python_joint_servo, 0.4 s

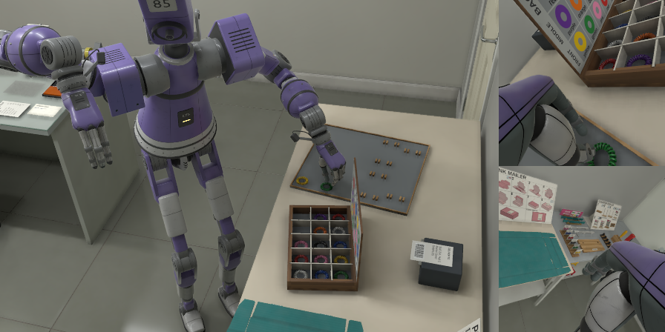R joints 17 126 28 101 116 -71 27, 431 -321 572, 0 0 -100, 100 0 0, 96, tips 15 -12 123, 21 106 124, 4 106 125, -13 107 122. L joints -25 38 21 124 27 -51 25, 288 393 50, 0 0 -100, -97 -23 0, 5, tips 15 -33 124, 15 -61 125, 6 -44 74, -10 -40 66. Torso joints 491. Base. Camera 1574 -434 1397, -71 30 -64, 43 90 -6
right.servo_j([0.297, 2.201, 0.489, 1.759, 2.022, -1.238, 0.464])
right.gripper.move(0.096)
right.move_thumb(0.015, -0.012, 0.123)
right.move_index(0.021, 0.106, 0.124)
right.move_middle(0.004, 0.106, 0.125)
right.move_ring(-0.013, 0.107, 0.122)
left.servo_j([-0.443, 0.669, 0.373, 2.158, 0.477, -0.893, 0.444])
left.gripper.move(0.005)
left.move_thumb(0.015, -0.033, 0.124)
left.move_index(0.015, -0.061, 0.125)
left.move_middle(0.006, -0.044, 0.074)
left.move_ring(-0.010, -0.040, 0.066)
torso.move(0.491)
base.move(0.000, 0.000, 0.000)

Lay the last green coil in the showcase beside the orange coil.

left.servo_j([-0.433, 0.662, 0.358, 2.141, 0.467, -0.882, 0.441])
